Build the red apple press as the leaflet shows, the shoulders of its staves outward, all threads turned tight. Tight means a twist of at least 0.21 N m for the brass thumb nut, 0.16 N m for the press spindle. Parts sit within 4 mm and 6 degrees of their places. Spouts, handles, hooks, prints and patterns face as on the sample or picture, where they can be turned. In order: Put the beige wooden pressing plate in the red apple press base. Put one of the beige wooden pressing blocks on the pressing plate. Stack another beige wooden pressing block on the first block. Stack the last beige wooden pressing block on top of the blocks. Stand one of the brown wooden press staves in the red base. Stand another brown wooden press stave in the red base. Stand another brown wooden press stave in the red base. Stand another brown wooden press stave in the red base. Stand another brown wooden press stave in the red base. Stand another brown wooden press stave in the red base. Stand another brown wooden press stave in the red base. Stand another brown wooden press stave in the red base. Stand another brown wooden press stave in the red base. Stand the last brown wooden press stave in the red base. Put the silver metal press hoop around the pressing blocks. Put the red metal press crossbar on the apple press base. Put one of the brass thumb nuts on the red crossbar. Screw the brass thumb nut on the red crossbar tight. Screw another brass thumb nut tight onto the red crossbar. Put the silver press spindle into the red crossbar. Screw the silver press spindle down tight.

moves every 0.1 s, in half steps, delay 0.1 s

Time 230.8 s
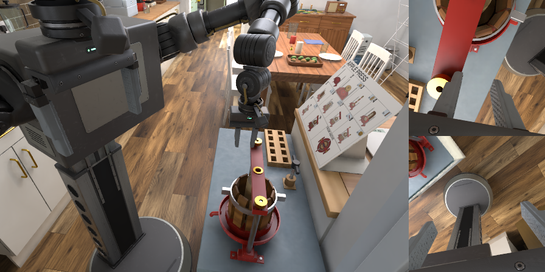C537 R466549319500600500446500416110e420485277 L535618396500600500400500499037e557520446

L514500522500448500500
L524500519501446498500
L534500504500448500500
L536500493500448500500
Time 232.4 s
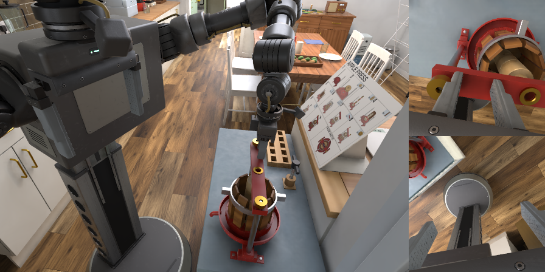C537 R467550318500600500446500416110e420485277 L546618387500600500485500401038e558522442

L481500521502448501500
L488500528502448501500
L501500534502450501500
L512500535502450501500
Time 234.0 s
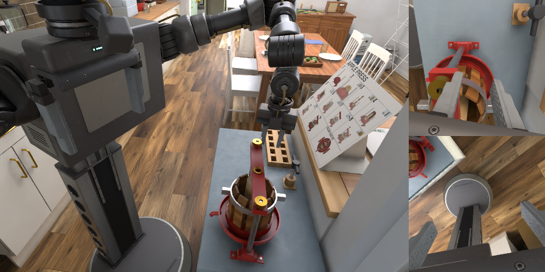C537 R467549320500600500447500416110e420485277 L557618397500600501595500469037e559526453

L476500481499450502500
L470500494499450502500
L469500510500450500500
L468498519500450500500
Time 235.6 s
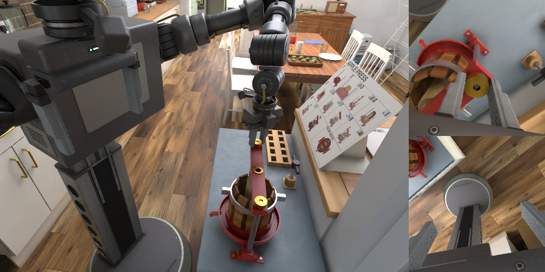C537 R466549319500600500446500416110e420485277 L546618398500600500590500543029e559526453

hold
hold
L500500500500544500500
L498500499500590500500
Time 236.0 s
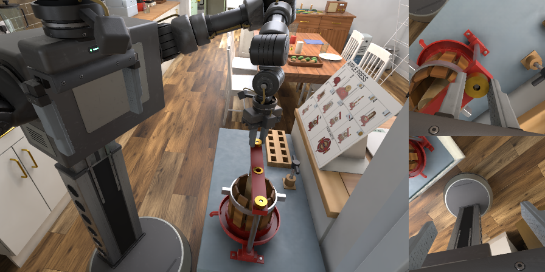C537 R466549319500600500446500416110e420485277 L546618398500600500591500541029e559526453

L498500499500614500500
L498500499500616500500e498494496
L498500499500616500500
L498500499501616498500
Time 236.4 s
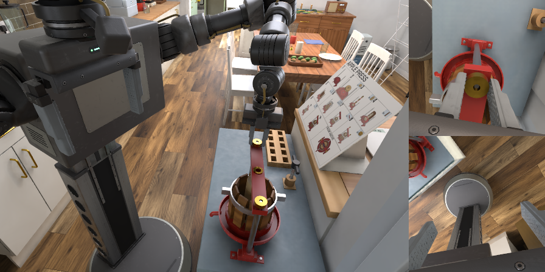C537 R467549319500600500446500416110e420485277 L546618398500600500594500466029e559526453

L498500499500598500500
L498500499500584500500e498492496
L498500499500574500500
L497500501500572500500
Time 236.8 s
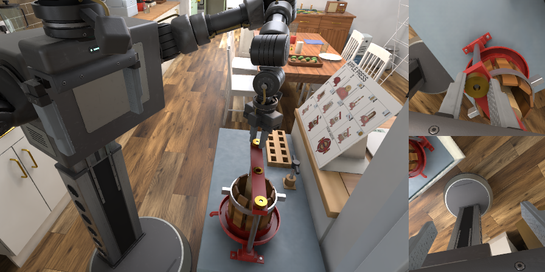C537 R467549319500600500446500416110e420485277 L546618398500600500554500416029e559526453

L497500501500570500500
L497500501500570500500
L497500501500572500500
L497500501500572500500e498494499
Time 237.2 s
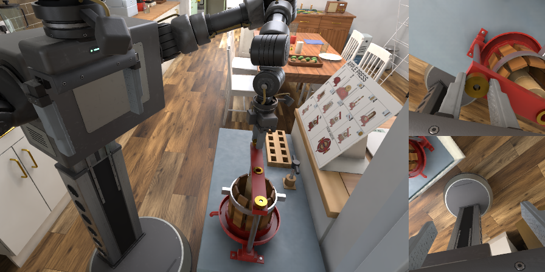C537 R467549319500600500446500416110e420485277 L546619398500600500509500400029e559525452

L497500501500572500500
L497500501500572500500
L497500501500574500500
L500500500500570500500
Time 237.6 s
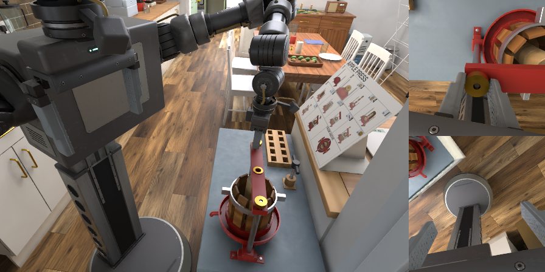C537 R466549319500600500446500416110e420485277 L546619398500600500461500408029e559524452

L500500500500554500500
L500500500500536500500e499494502
L500500500500526500500
L500500500500498500500
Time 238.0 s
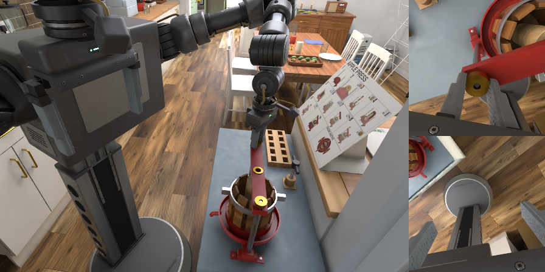C537 R467549319500600500446500416110e420485277 L546619398500600500433500426027e559524452

L500500500500490500500
hold
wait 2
L500500500500498500511
hold
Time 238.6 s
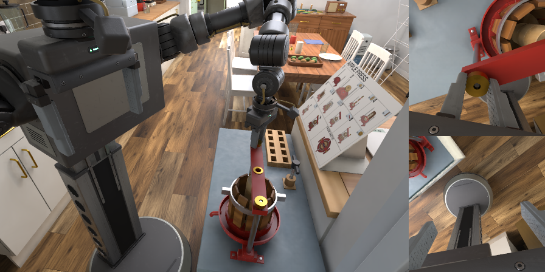C537 R466549319500600500446500416110e420485277 L546619398500600500434500425027e559524452

hold
L500500500500498500500
hold
hold
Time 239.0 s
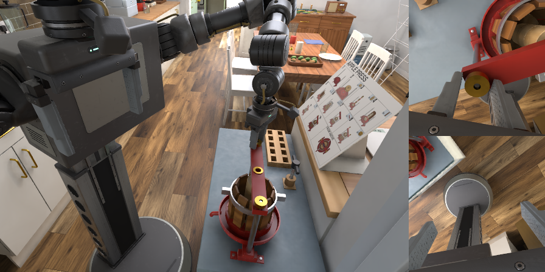C537 R467549319500600500446500416110e420485277 L546619398500600500434500424038e559524452

L500478500500498500510
L503460502500494500500
L523450509498480499500
L545460519500462500500
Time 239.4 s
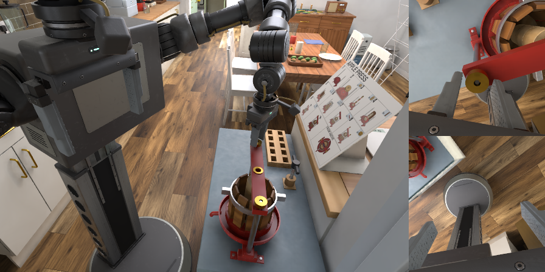C537 R467549319500600500446500416110e420485277 L546615398500600500436500423039e558522453

L573482528500436500500
L592508536500414500500
L592534531500402500500
L583550528500400500500e510540517
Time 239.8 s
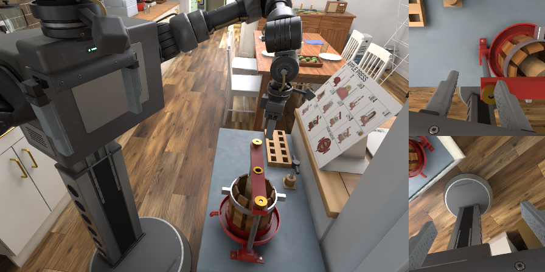C537 R466549319500600500446500416110e420485277 L558611403500600500471500404048e557522461

L572560522500398500500e512542508
L564564520500398500500
L561568520500398500500
L560572522501398498500
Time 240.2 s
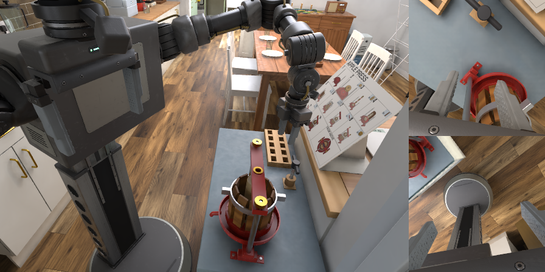C537 R466549319500600500446500416110e420485277 L574622408499600500540500408048e559531464

L564578524501398498500
L564580524499402497500e509556494
L556580521498416499500
L546576517500434500500
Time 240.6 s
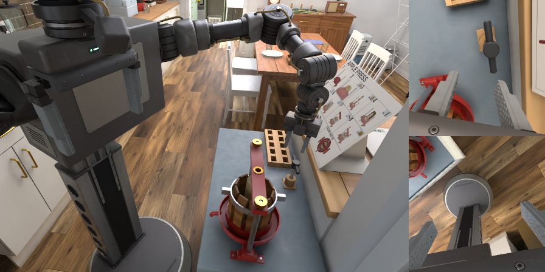C537 R467549319500600500446500416110e420485277 L586637413500600500590501455048e562543463

L528564509500460500500
L512546503499482497500
L502524501
L500508500
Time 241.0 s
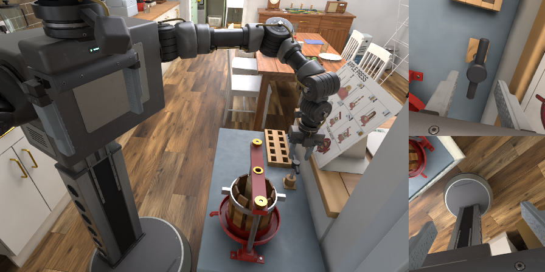C537 R467549319500600500446500416110e420485277 L593650416500600500599500486048e563552461

L500500500500500500500
hold
hold
L498518499
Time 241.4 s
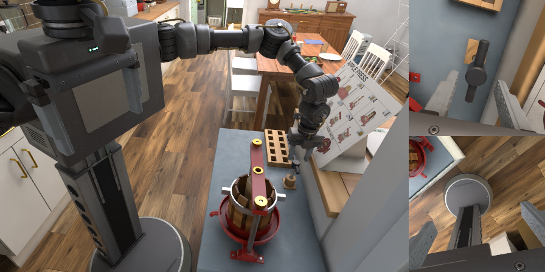C537 R466549319500600500446500416110e420485277 L593651416500600500599500487048e563553461

L497534501
L497542501
L500534500
L498522499
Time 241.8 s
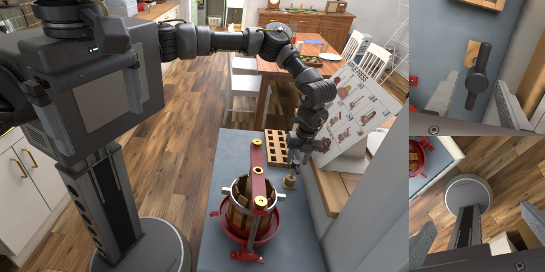C537 R466549319500600500446500416110e420485277 L592656416500600500599500487048e563556460

hold
hold
hold
hold
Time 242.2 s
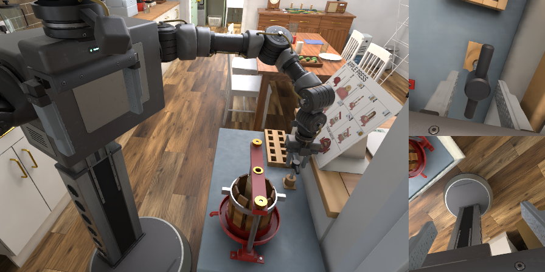C537 R467549319500600500446500416110e420485277 L592659416500600500599500487048e563558459

L500500500500500500460
L500500500500500500460
L500500500500500500460
L500500500500500500460
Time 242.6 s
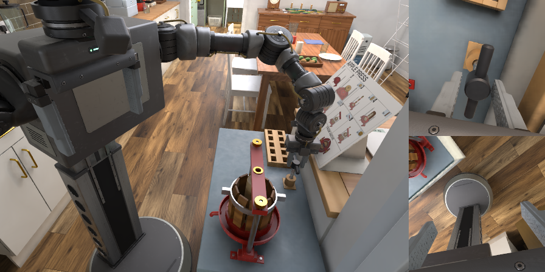C537 R467549319500600500446500416110e420485277 L592659416500600500599500487032e563558459

hold
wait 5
L500478500
L500452500
L498416499e499442516
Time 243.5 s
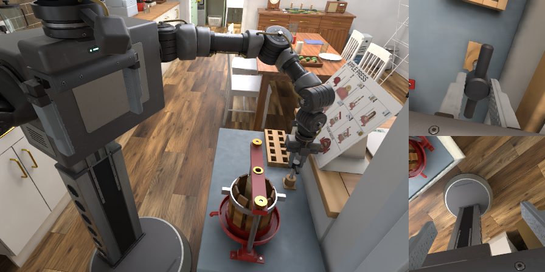C537 R467549319500600500446500416110e420485277 L592658416500600500599500487029e563557459

L490394493
L475380476
L456384458
L440394442e491424477
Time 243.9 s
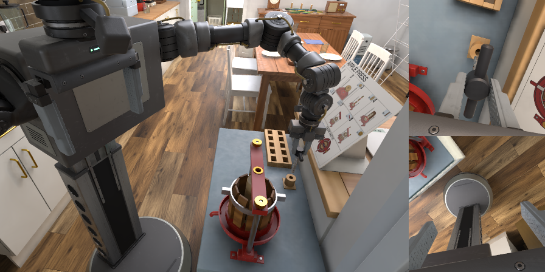C537 R467549319500600500446500416110e420485276 L590639414500600500599500487029e562545463

L429406434502502501500e489420466
L422410430e484414455
L420408429499504502500e482422452
L421404431499504502500e474414449
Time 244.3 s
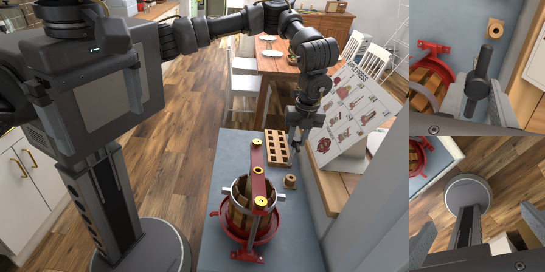C537 R467549319500600500446500416110e420485277 L578620402501600500599499486029e560530457

L424404434499504502500e470416448
L422404433500504500500e463414444
L421410431e457418442
L418418429e455428438
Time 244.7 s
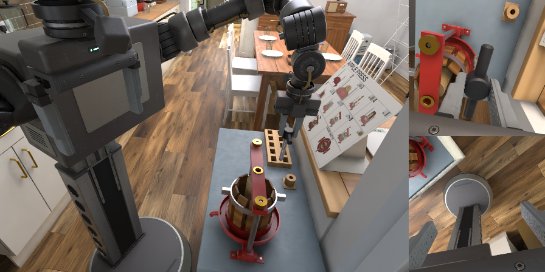C537 R467549319500600500446500416110e420485277 L563601389500600500599500484029e555514447

L416430428e459444436
L421454431e468466437
L436482442e479484442
L460510463501500503500
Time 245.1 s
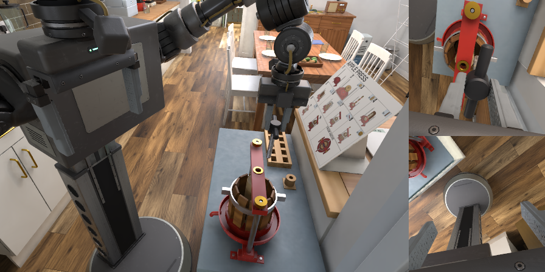C537 R466549319500600500446500416110e420485277 L547587374501600500599499483029e547502435

L480522479
L495520494
L497508501
L499500502
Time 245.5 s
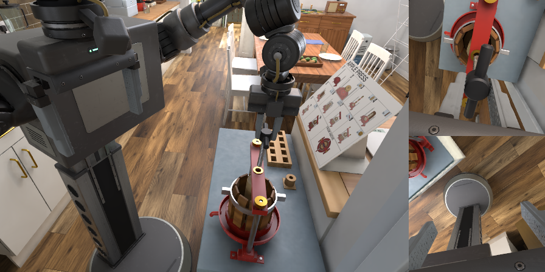C537 R467549319500600500446500416110e420485277 L542590369500600501599500483029e546503429

hold
hold
L500502500
L500506500
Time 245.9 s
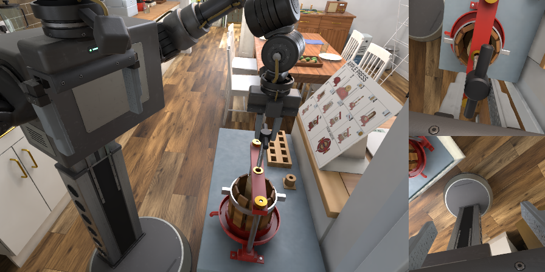C537 R466549319500600500446500416110e420485277 L541590369500600500599500483029e547503429

L499510502
L499512502
L499512502
L500512500
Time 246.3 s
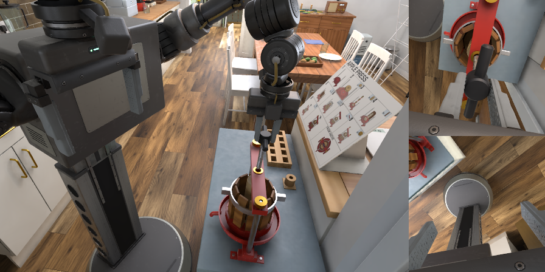C537 R467549319500600500446500416110e420485277 L541592369500600500599500483029e547505428

L500512500
L500510500
hold
L499498502
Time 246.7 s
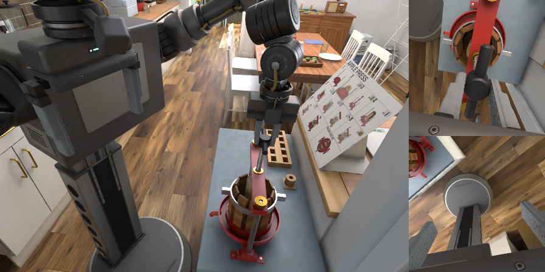C537 R467549319500600500446500416110e420485277 L542594369500600500599500483029e548506428

hold
hold
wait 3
L499498502500544500500
L499498502500590500500
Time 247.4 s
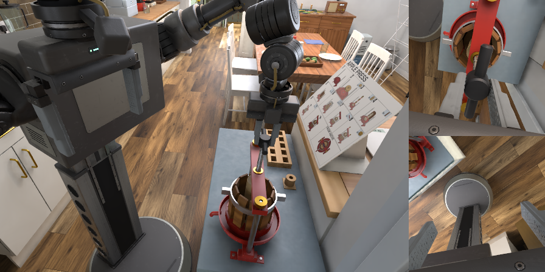C537 R467549319500600500446500416110e420485277 L542594369500600500599500483029e548506428

L499498502500616500500e489484498
L499498502500618500500
L499498502498618499500
L499498502498620499500e488482499
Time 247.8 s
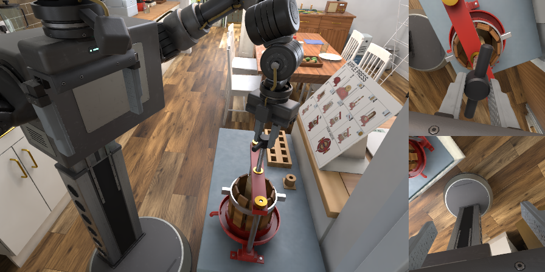C537 R467549319500600500446500416110e420485277 L541594369500600501566501425029e547504427

L499498502498618499500
L500496500498618499500
L500496500498616499500e487484498
L500496500498618499500
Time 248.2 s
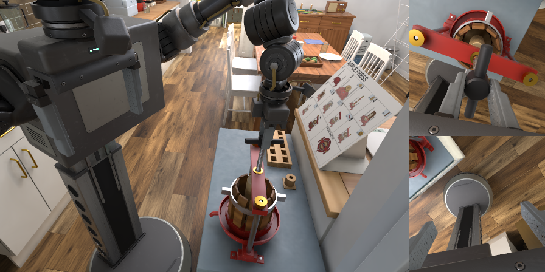C537 R467549319500600500446500416110e420485276 L541595369500600501490501401029e545501427

L500496500498620499500
L500496500498612499500e487484501
L500496500498574499500
hold
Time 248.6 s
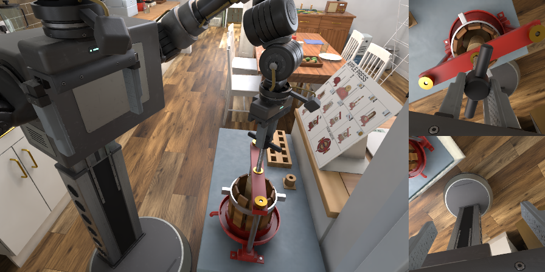C537 R467549319500600500446500416110e420485277 L542595369500600501422500438029e542498426

hold
hold
L500498500500500500500
hold
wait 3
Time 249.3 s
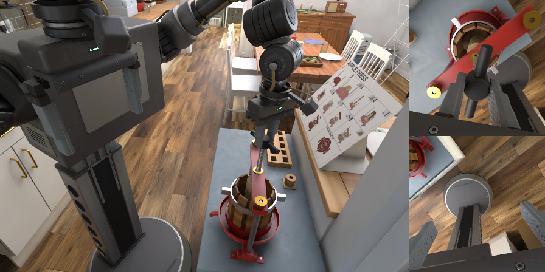C537 R467549319500600500446500416110e420485277 L542595369500600501414500449029e542498426

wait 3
L500500500500500500540
L500500500500500500540
L500500500500500500540
L500500500500500500540
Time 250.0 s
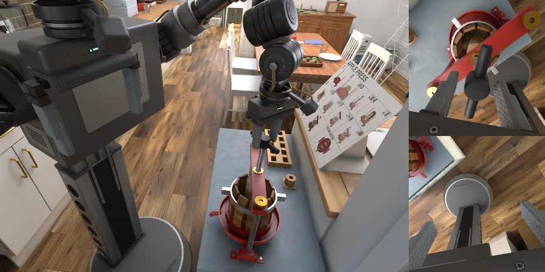C537 R466549319500600500446500416110e420485277 L542595369500600500414500449055e542498426

L499500502500500500534
hold
hold
hold
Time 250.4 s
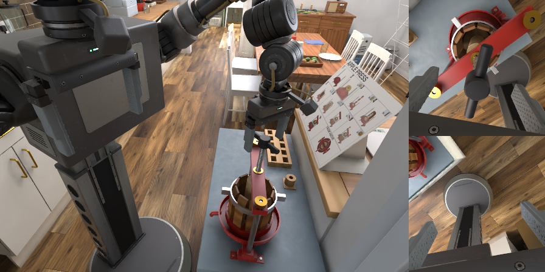C537 R466549319500600500446500416110e420485277 L541595369500600500414500449096e542498426

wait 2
L509502533
L521502565
L534502579
L541500567e526518571
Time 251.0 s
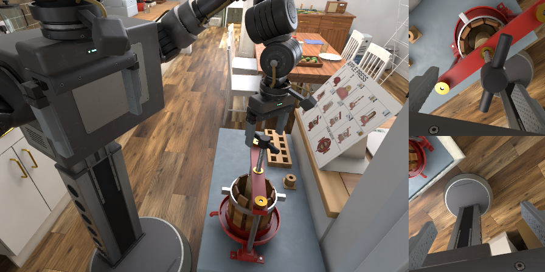C537 R466549318500600500446500416110e420485277 L544595377500600500414501449096e543498432

L553502543e525524549
L562502518500500500500e522530527
L566502489e518530498
L559502467e512524472
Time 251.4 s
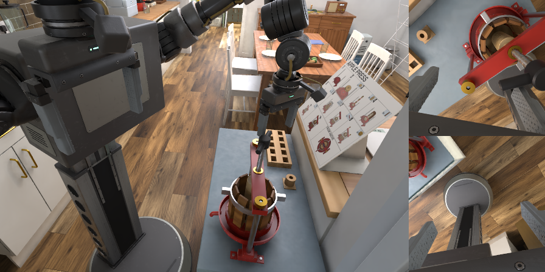C537 R466549319500600500446500416110e420485277 L554595384500600500414500449096e548502442

L540502448e502514448
L521500437
L492500434
L468500440
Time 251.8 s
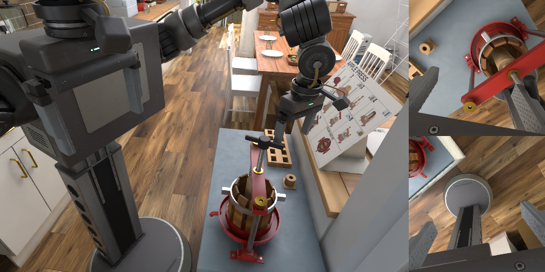C537 R467549319500600500446500416110e420485277 L562596374500600500414500449096e549506434

L447502457
L437502479
L433500505
L439500529
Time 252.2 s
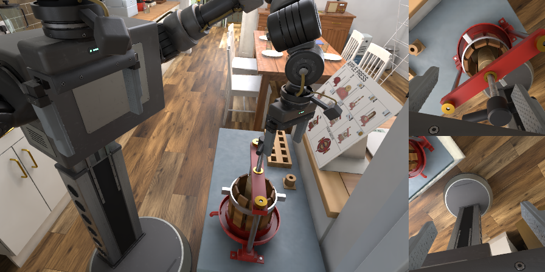C537 R467549319500600500446500416110e420485277 L552596367500600500414500449096e547506426

L458500551
L478502565
L505502567e510494560
L526502561
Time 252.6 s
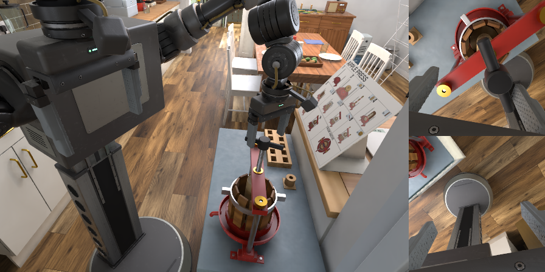C537 R466549319500600500446500416110e420485277 L544596377500600500414500449096e548505434

L550502544
L562502523
L567502497
L561502474
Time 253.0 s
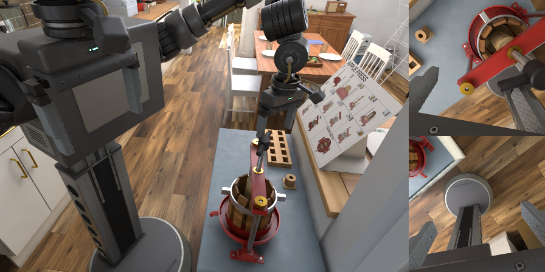C537 R466549319500600500446500416110e420485276 L554597384500600500414500449096e550505443

L543502452
L524500436
L497500433
L472500438
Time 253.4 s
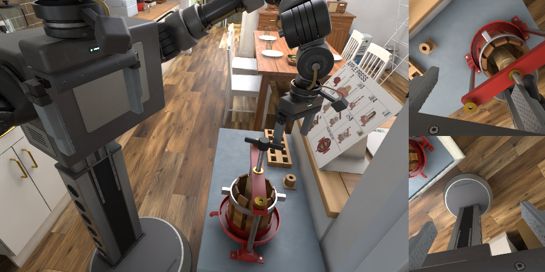C537 R467549319500600500446500416110e420485277 L562597375500600500414500449096e550507435

L451500455
L439502476e487490479
L436502502
L439500526
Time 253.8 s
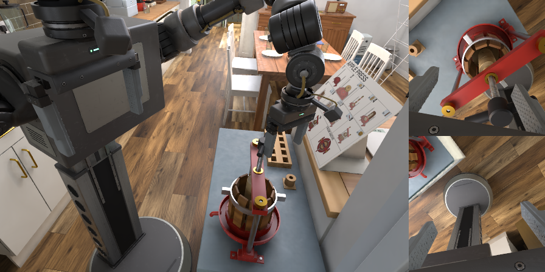C537 R467549319500600500446500416110e420485277 L552597367500600500414500449096e548507426

L453500548
L473500561
L500502568
L525502563
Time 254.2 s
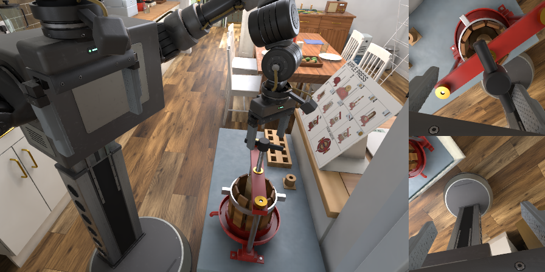C537 R466549319500600500446500416110e420485277 L544597376501600500414500449096e549505433

L547502549
L560502529
L565500501
L562502477
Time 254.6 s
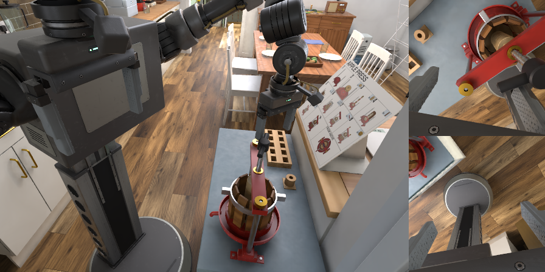C537 R466549319500600500446500416110e420485277 L553598385500600500414500449096e551507443

L547502452e495502451
L527502439
L502500433
L477500438
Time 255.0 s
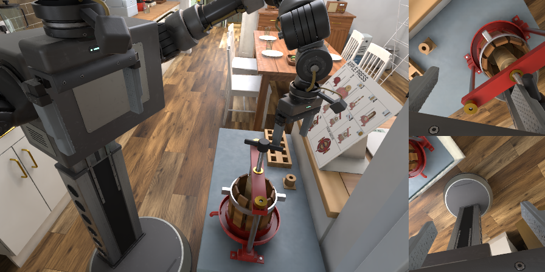C537 R467549319500600500446500416110e420485277 L562598376500600500414500449096e550508435

L455500452
L441502472
L435502497
L438500520
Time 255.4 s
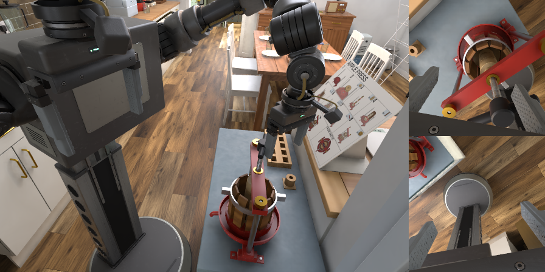C537 R467549319500600500446500416110e420485277 L553599367500600500414500449096e549508426

L451500544
L468500561
L495502567
L518502566e507496561
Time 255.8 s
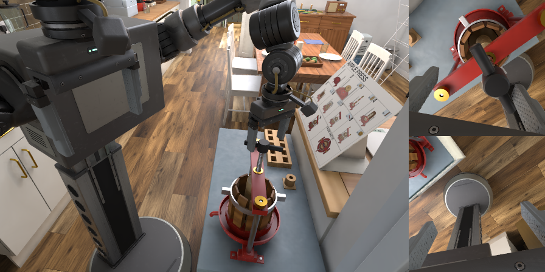C537 R466549319500600500446500416110e420485277 L544599375501600500414500449096e550507432

L543502551
L556500531
L564502505
L564502481
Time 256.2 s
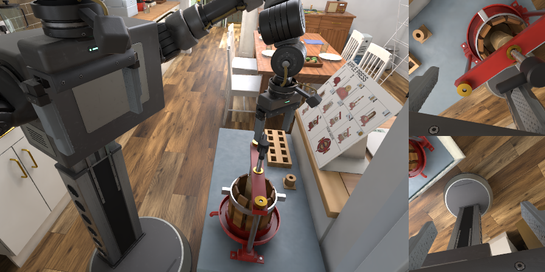C537 R466549319500600500446500416110e420485277 L552599385500600500414500449096e551507442

L551502457
L532502442
L506502434
L482502434
